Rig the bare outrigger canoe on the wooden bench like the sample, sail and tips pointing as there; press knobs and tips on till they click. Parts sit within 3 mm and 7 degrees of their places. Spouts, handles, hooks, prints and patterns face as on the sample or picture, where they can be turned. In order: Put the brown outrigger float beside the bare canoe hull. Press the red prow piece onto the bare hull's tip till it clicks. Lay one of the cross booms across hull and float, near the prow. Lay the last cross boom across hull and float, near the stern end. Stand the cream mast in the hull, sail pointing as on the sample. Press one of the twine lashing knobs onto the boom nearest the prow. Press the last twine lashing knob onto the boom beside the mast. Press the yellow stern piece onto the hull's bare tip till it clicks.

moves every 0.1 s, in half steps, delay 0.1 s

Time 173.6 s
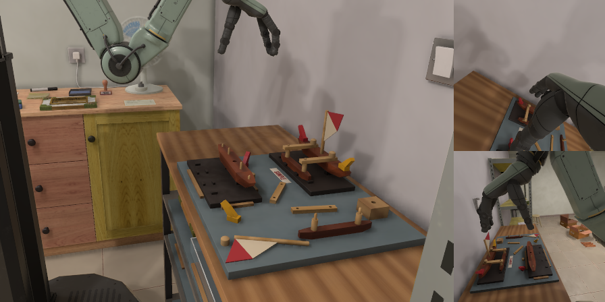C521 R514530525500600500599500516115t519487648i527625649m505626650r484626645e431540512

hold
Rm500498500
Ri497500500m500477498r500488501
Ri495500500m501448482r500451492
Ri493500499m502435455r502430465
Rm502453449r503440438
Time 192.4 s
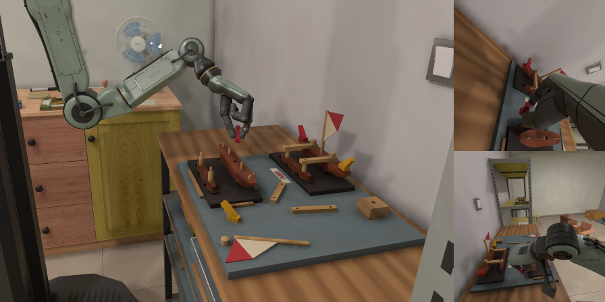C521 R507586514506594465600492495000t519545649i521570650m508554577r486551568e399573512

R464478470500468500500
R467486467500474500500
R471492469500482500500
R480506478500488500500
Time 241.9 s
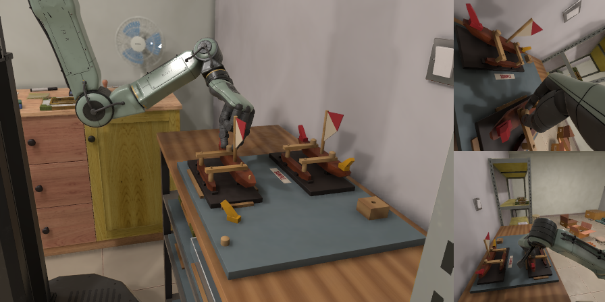C521 R504587490484594469575491434005t517538649i521570650m508553579r487550571e411571513

R500502500t501499500i500501500
R500500500t500497500i499504500
R499494498t501493500i499509500m500500503r500499502
R498488497t501500500i499502500r500499504
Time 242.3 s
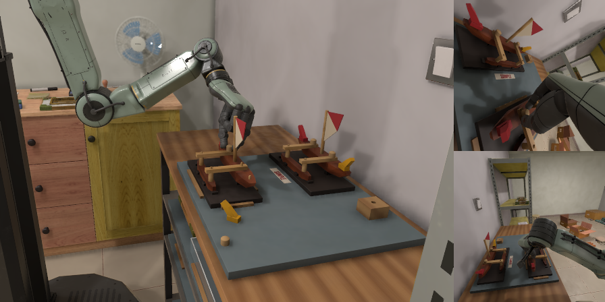C521 R504587490483594469575491434010t518535649i521574650m508553580r487550571e411571513

R499484498t501504500i500499500r500499506
R500484500t501507500i501496500m500500503r500499505
R500488500r500500504
Ri500498500
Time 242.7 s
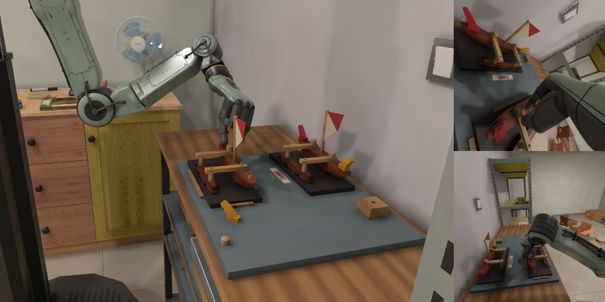C521 R504583490484594469575491434005t519539649i521573650m509552584r487548578e412570513

Rm499500503r500500502
Rt500502500i500498500m499500505
Rt500505500i500495500
Rt500506500
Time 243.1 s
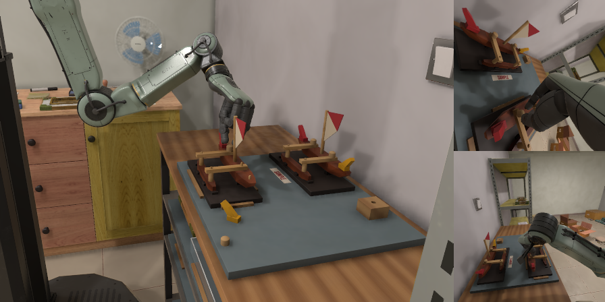C521 R504583490483594469575491434001t519541649i521571650m508552589r487548580e412570513

Rt500506500i501494500
Rt500506500i501494500
Rt500504500
R500502500t501505498i501494498r500500499
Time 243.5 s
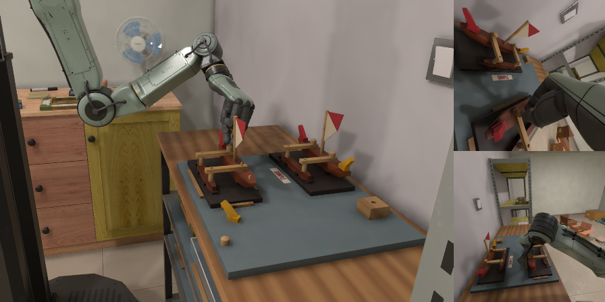C521 R504583490483594469575491434000t519548649i522565651m508552589r487548580e412570513

R500508500t501511496i502489496m500500497r500500497
R500514500t501512496i502489496m500500496r500500496
R500516500t500505499i500495499
R500520500t501507498i501493498m501500496r500500497
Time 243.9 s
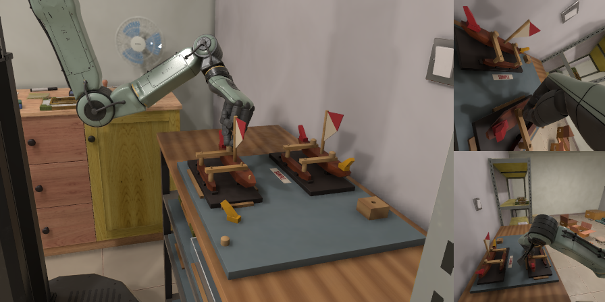C521 R504585490484594469575491434000t519549648i522563650m508553586r487548576e411570513

R500526500501500502500m501500496r500501497
R500530497
R500530497m500500499
hold
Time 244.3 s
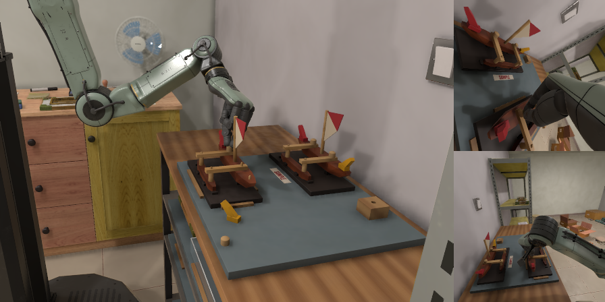C521 R504585490484594469575491434000t517550648i522564651m509553582r487549573e411570513

hold
R499514498m500500501r500500501
R498500497t503504499i501494498m500500502r500500502
R493486495501500502500t502498500i500500499m500500505r500499504
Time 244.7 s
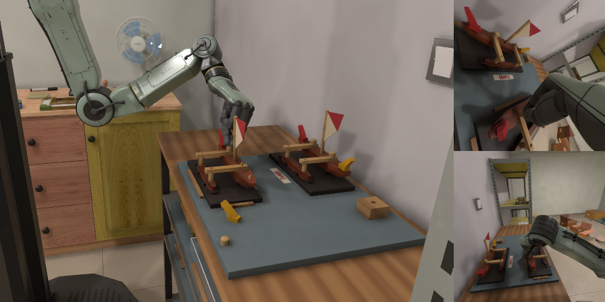C521 R504585490483594469575492434000t518550648i522564651m508553583r487549574e412570513

R481474492502502499500t501491500i499508499m500500506r500499506
R457474488505504496500t501488500i499512500m499500505
R437482481509504493500t500486500i498514500
R421492470513506490500m500500501
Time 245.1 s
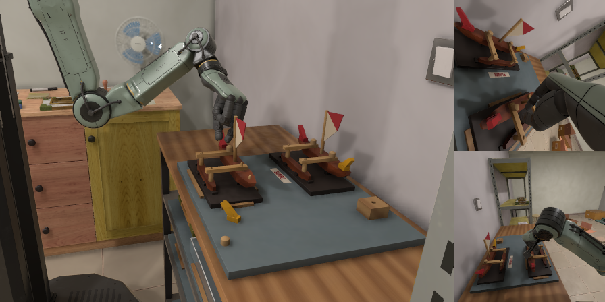C521 R495580488486595473573492433006t519538648i521574650m508552589r487548580e406572512

R416498461516508488500i499505500
R427500448517510486500
R441500437517510486500
R457500432517510486500i500501500
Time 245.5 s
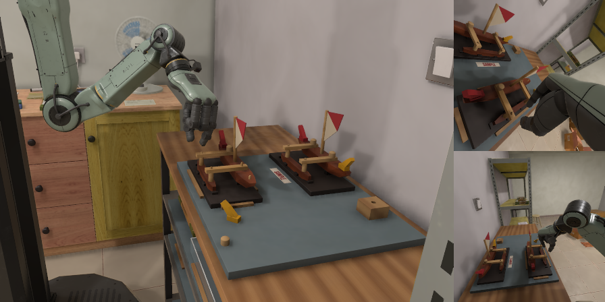C521 R479580477495599487568494427013t519533648i520579650m508553589r487548580e388573509

R470500432515510486500
R477500434513510485500
R479500435513510485500
R481500434513510485500
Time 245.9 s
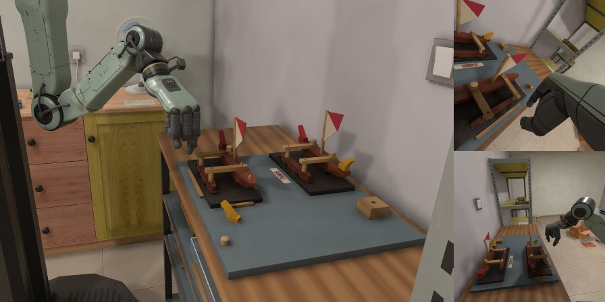C521 R474580463506600499562496422014t519533648i521579650m508553589r487548580e383573512

R484502434513512485500
R487502431514512482500
R490502429514512482500
R490502426515512480500
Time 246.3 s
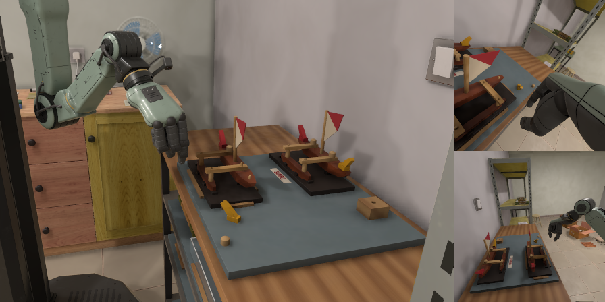C521 R472580448520598510554497416014t519533648i521579650m508553589r487548580e385573512

R493504419516514478500
R494508411516514475500
R501512408516516475500
R509516404515516473500
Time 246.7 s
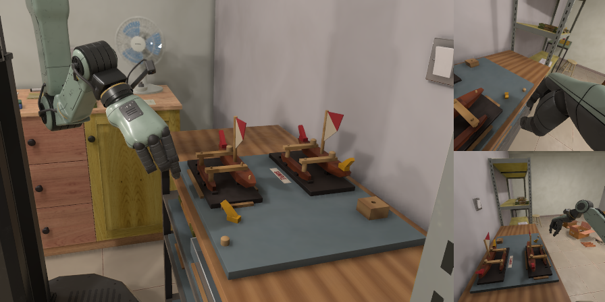C521 R471581429539590519545500411014t519533648i521579650m508553589r487548580e390573506

R524522410515516473500
R537528420513516475500
R556536436510516477500
R570544450508514478500
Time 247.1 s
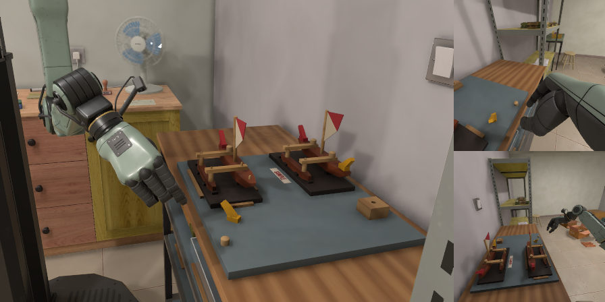C521 R480587411558578523535502406014t519533648i521580650m508553589r487548580e395572497

R570546466506512482500
R561542475505510486500
R549536487501506492500
R532530498499504496500
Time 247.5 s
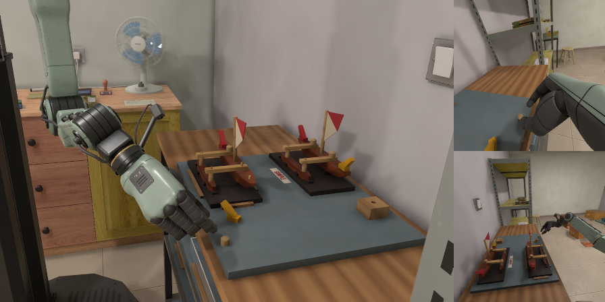C521 R493595405567570523529503404014t519533648i521580650m508553589r487548580e398571492

R518518504
hold
R501500502500500500500
hold
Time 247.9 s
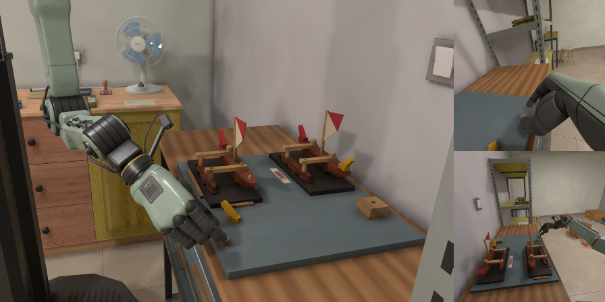C521 R495598405568570522529503404014t519533648i521580650m508553589r487548580e399571492

R501502502
R505508503
R511518507
R512522506
R511522504
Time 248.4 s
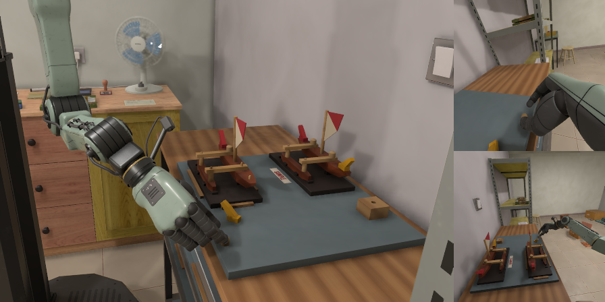C521 R497600406568570522529503404014t519533648i521580650m508553589r487548580e399571493

R508518504
R505512503i500499500
R504508502t500504500i500496500
R501504502
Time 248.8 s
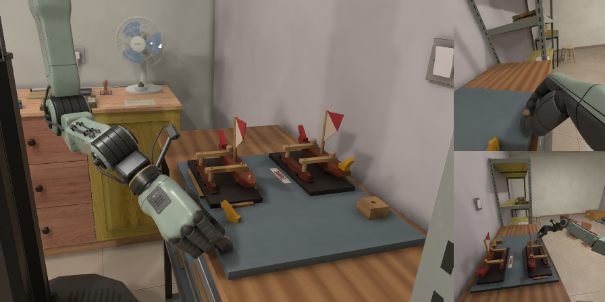C521 R499604406568570522529503404014t519533648i521579650m508553589r487548580e399571493

R501504502i500495500
Rt500504500i501495500
R500502500i501495500
Rt500504500i501495500
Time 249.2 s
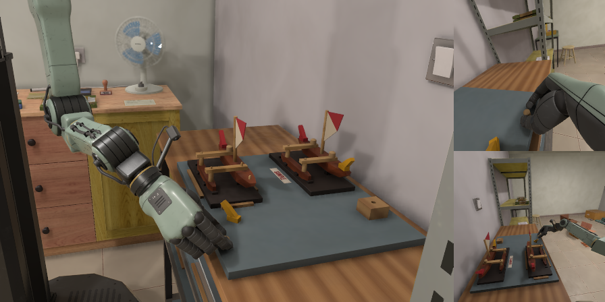C521 R499604406568570522529502404007t520537649i521573650m508552589r487548580e399571493

R500500500t499504500i500495500
R500498500t499501500i500499500
Rt499504498i500496498m500500499r500500499
Rt500505498i501495498m500499496r500500496
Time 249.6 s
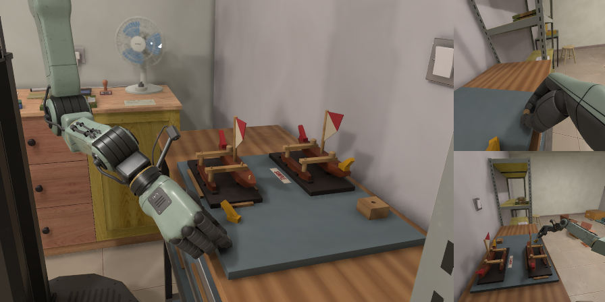C521 R499604406568570522529503404004t520538649i521571651m508552589r487548580e399571493

Rt500504499i500496499
Rt501505499i501496499m500500496r500500496
R500498500m500500496r500500497
R499484506499498498500r500501497
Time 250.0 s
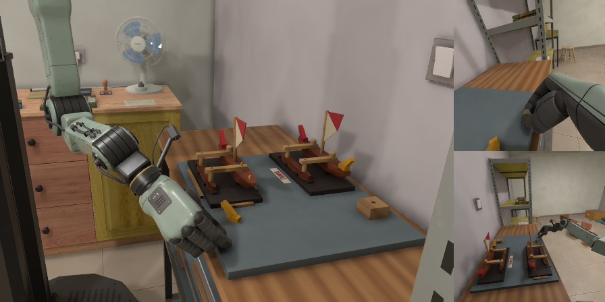C521 R499604406568570522529503404003t520539648i522570650m508552585r487549575e399571493

R494470512499496498500m500500497
R485466532500490500500
R475468553500484500500
R471472571500476500500t501505499i500495499m500501499r500501499
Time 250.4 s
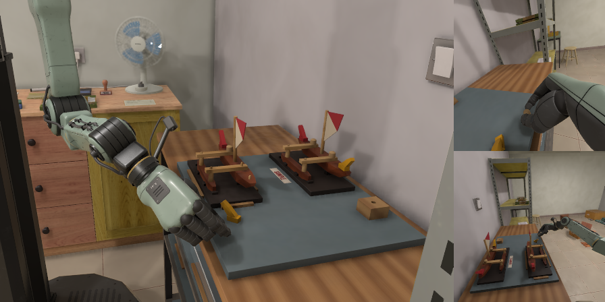C521 R496598412567570525534502406003t520539648i522570650m508552582r487549573e396572497

R473474579503468500500t501507498i501494498m500501498r500501498
R484474581503462500500i501492498m500501497r500501497
R496476579502460499500t501508498i501491497m500500497r500501497
R506476576500462500500t501509498i501491497m500500497r500501497
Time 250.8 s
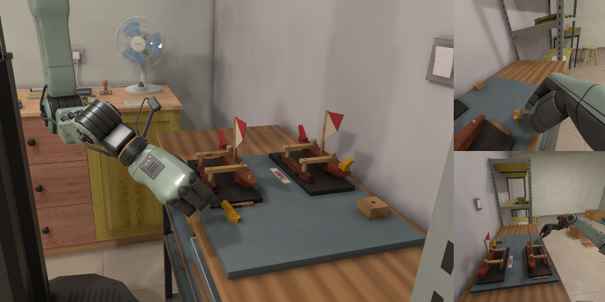C521 R492592429559570541555502416003t520539648i522570650m508553579r487551570e393573501

R515476575500462500500t501510498i501491497
R528474575502460499500m500501498
R537474573503462500500r500500499
R550474570503464500500
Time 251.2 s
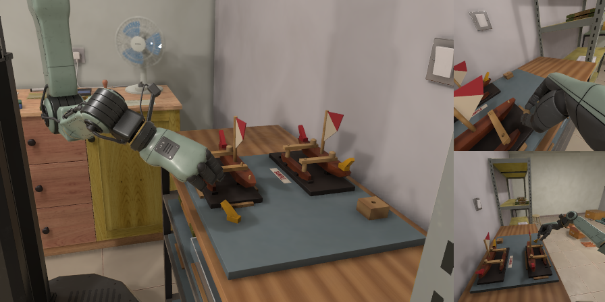C521 R495586447546570555576502435003t520539649i521569650m508554576r487551568e396572499

R557476567502466499500
R557482557500472500500
R550490547500480500500
R535504531502488499500
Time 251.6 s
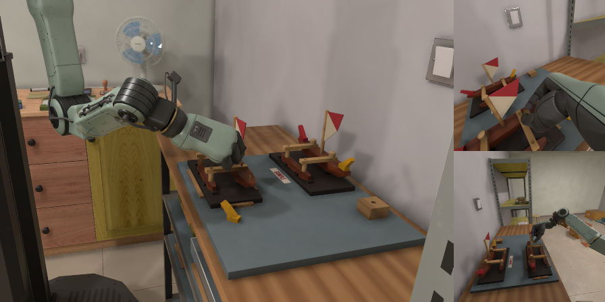C521 R506582461531570564589503454003t520540649i521570650m508554576r487551567e404571494

R519516518
R507512509t501508498i501493498
R501504502500500500500t501505499i500496499
Rt501504499i500497499m500499502r500500502
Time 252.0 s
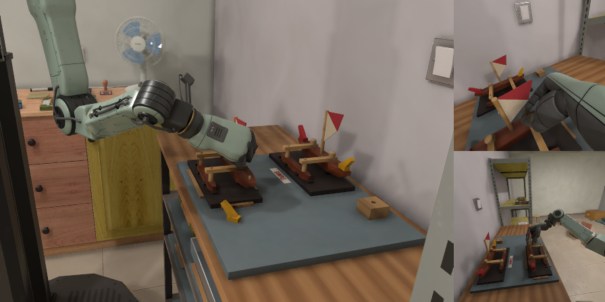C521 R510584464529569566590503457003t520540649i521570650m508554576r487551567e404571494

Rm500499503r500499503
Ri501496499m500499503
R500504500m500500503r500499502
R500506500497500500500
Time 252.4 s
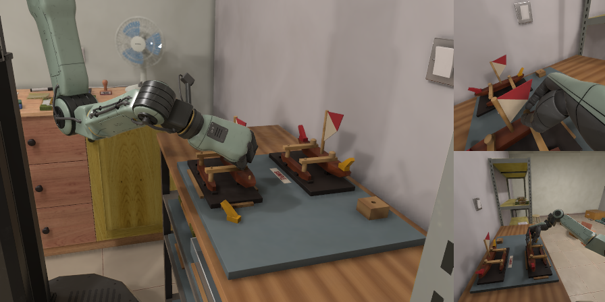C521 R510584464529569566590503457003t520539649i521571650m508553579r487550570e405571494

R500508500
R500508500
R500510500
R500510500
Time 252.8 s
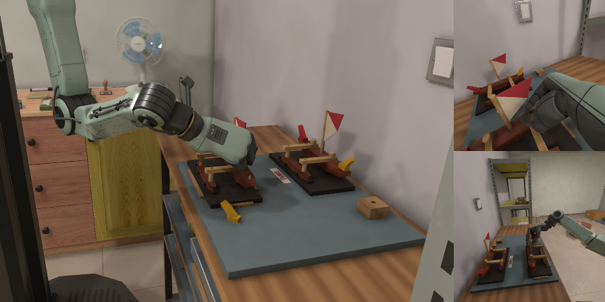C521 R510586464529570565590502457003t520539649i522571650m508553580r487550571e404571494

R500508500
R500508500
hold
Ri500495499r500500501
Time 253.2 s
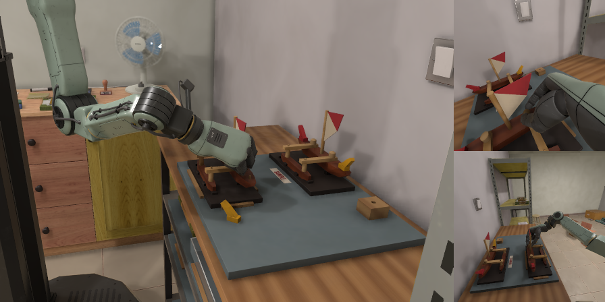C521 R510588464529570565590502457004t521539649i522571650m508553580r487550571e404571494

Rt500506498i500494498r499500500
Rt500507498i500493498m500500498r500500499
Rt500506498i501494498
R500504500t500502500i500498500m500500499
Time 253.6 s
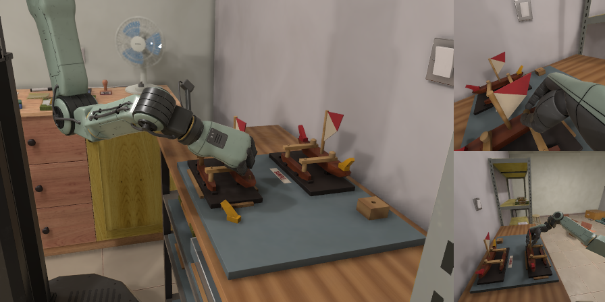C521 R510588464529570565590502457003t521539649i521570650m508553579r486550570e404571494

Rt500499500i500501500m500500501r500500501
Ri500501500
Rt500499500i500501500
R501500502i500502500
Rt499497500i499503500
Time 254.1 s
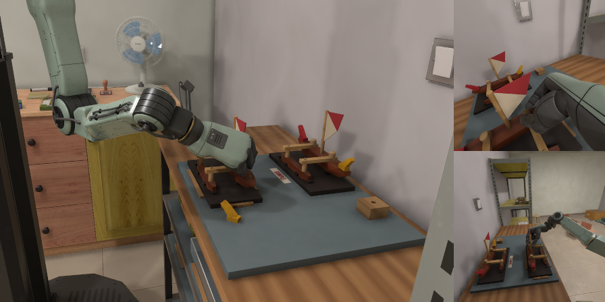C521 R510588464529570565590502457006t522537649i521572651m508554580r486550571e404571494

R498494501t499494500i499508500m500500502r500499502
R498488501t498500500i500500499m499499510r500498508
R501482502t499506499i501494499m499499508
R501482502t499503500i500498500m499499506
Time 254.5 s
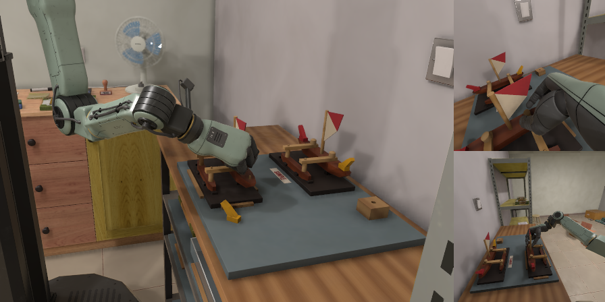C521 R510586464529570565590502457010t520534649i521575650m508552586r486548576e404571494

R500488500t500504500i500499500m500500502
Rt500504499i500498499
Rt500501500i500499500
Rt500501500
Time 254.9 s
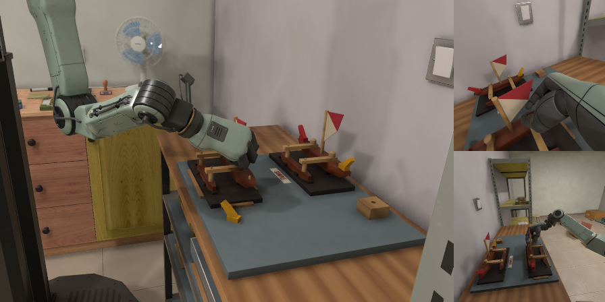C521 R510584464529570565590502457002t520540648i521571649m508552590r486548579e404571494

Rt500504499i501497499m500500498r500500499
Rt500501500i500499500m500501500r500500501
Rt499503501i500497501m500500501
Ri500499501m500500501r500500501
Rt499504500i500496500
Rt500506500i501494500
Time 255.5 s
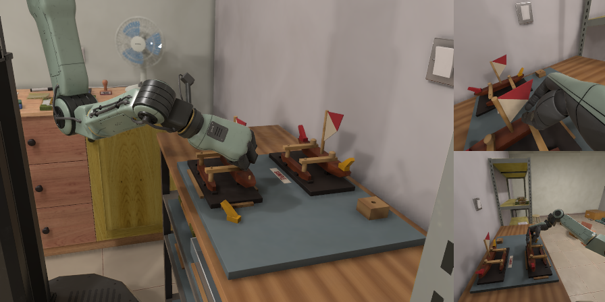C521 R510584464529570565590502457000t519544649i522568650m508553590r486548580e404571494

Rt500506499
Rt500505500i500495500
R500506500t501506498i501493498m500500499r500500499
R500512500t501512496i502487495m500499496r500500496
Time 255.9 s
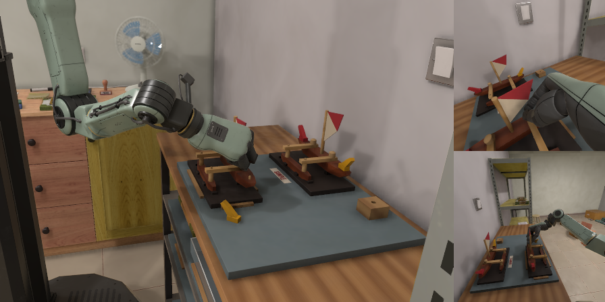C521 R510585464529570565590502457000t519548649i522563651m508553589r486548580e404571494

R500516500t500504499i500497499
R500520500t500504499i500501500m500500496
R501524502i500501500m500501500r500501500
R501528502t500515496i502489496m500501499r500501499
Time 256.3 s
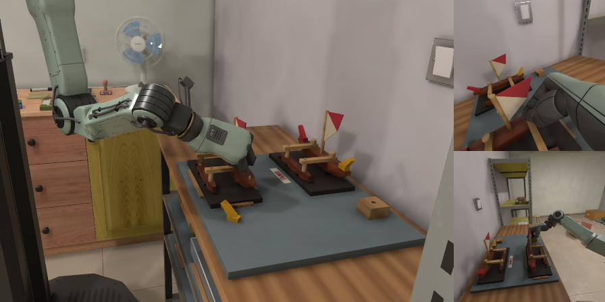C521 R510586464530570565590501457000t522547649i523561650m508552585r486548576e404571494

R501528504t498511497i501493498m500500498r500501498
R501528504
hold
Rr500500499
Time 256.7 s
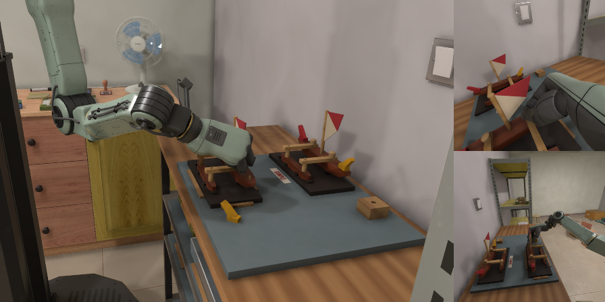C521 R510586464530569565590501457000t523547650i523562650m508552583r486549574e404571494

R502526506
R502514506t497507498i500496499m500500501r500500501
R502498506t497505498i500498499m500500504r500499504
R500484503500502503500t497499499i499504500m500500506r500499505
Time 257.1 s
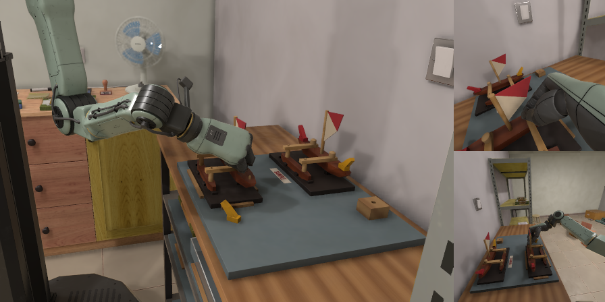C521 R510585464530570565590502457000t521548649i523562650m508552585r486549575e404571494

R493474501500504500500t498495499i499507500r500499504
R479474496500512500500t500493499i498514501
R467484490500520500500t500490500i498516501r500500501
R463492488500526500500t500489500i499512499
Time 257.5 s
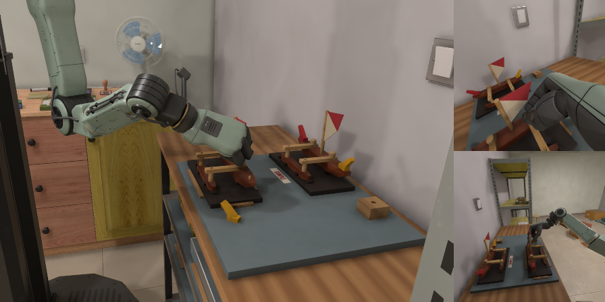C521 R506581463535570562586502449004t520540648i521574651m508552589r486548579e401572497

R461498490500532500500i499506499
R463500488498536501500
R465500487498536501500
R469500486500534500500
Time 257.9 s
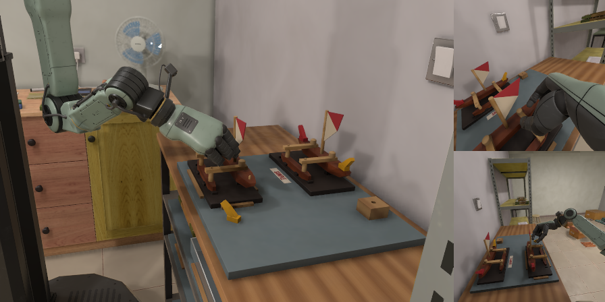C521 R498580459550571551570502428014t520533648i520579650m508552589r486548579e390573507

R473502485500534500500
R478502484498536501500
R479500483498536501500
R481500482500534500500
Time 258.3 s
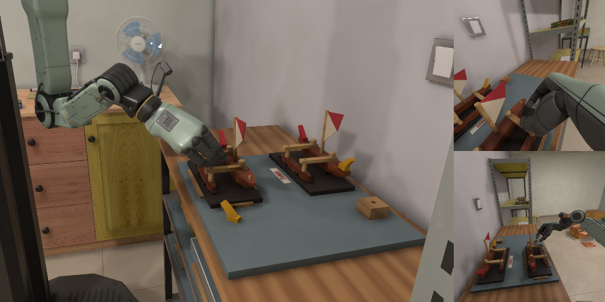C521 R493580455561571535548502412014t520533648i520579650m508552589r486548580e382573515

R485502481500536500500
R490502480498536501500
R492502481498534501500
R494504479500536500500
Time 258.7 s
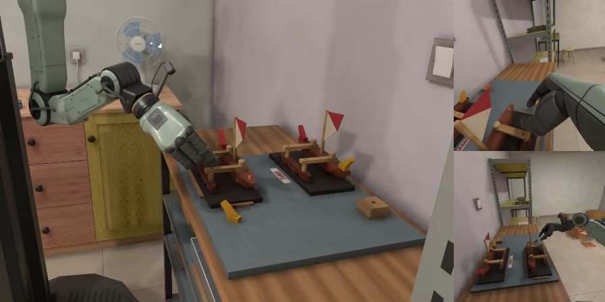C521 R491581450568571517523502403014t520533648i520579650m508552589r486548580e377572518

R497506480500536500500
R502508480500536500500
R507510479500536503500
R507514479500536503500
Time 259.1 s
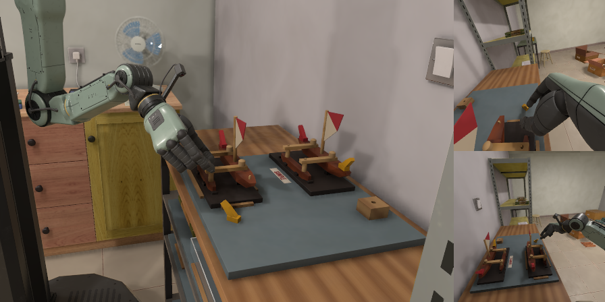C521 R491582444570571498495502400014t520533648i520579650m508552589r486548580e378573515

R510514480500536500500
R512516480500536500500
R515516480501536502500
R517518479501536502500
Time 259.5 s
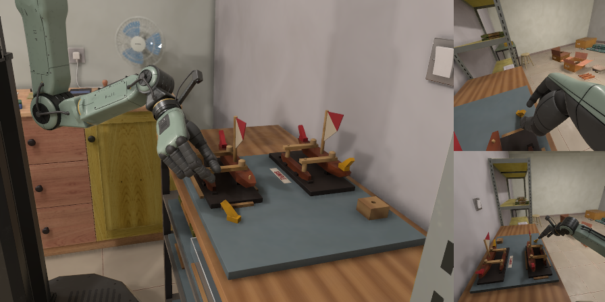C521 R493586439567571479468503405014t520533648i520579650m508552589r486548580e385573510

R518520478498534501500
R518522478498530501500
R520522480501526502500
R516520485501520502500
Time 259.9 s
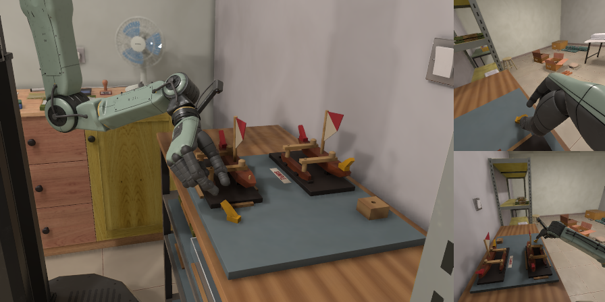C521 R497590434560572464447502415014t520533648i520579650m508552589r486548580e397573507

R513520487500512500500
R508514494
hold
hold
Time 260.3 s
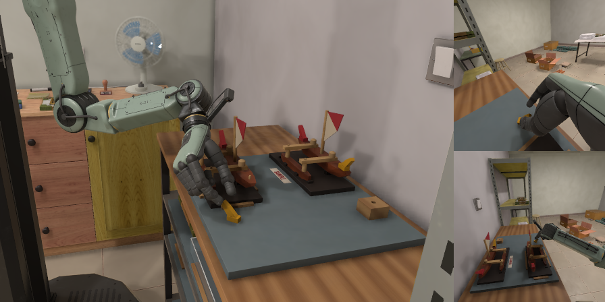C521 R499593432558572461442502418014t520533648i520579650m508552589r486548580e400572506

R505514496
R512528493
R515532490
R514530492
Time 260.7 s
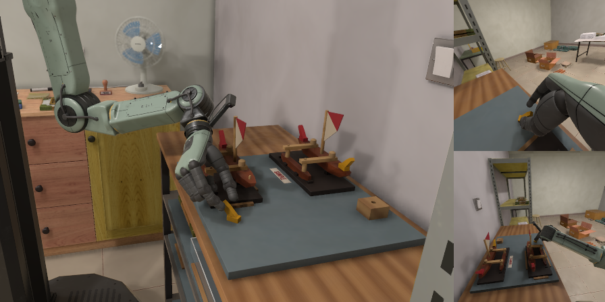C521 R501598431558572461442502418014t520533648i520579650m508552589r486548580e402572505

R511522494
R508516497t500502500i500498500
R504510499t500505500i501495500
R502506499
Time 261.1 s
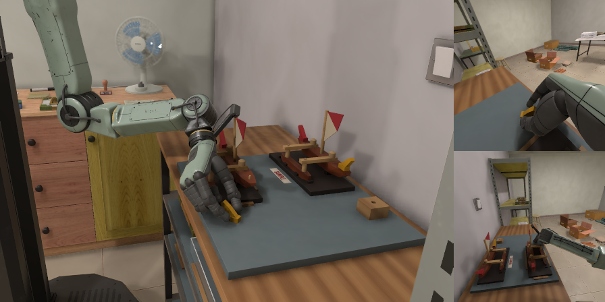C521 R503602430558572461442502418011t520534648i521577650m508552589r486548580e403572505

R502502499t500504500i501495500
Rt500504500i500495500
Ri500495500
Rt500504500i500495500
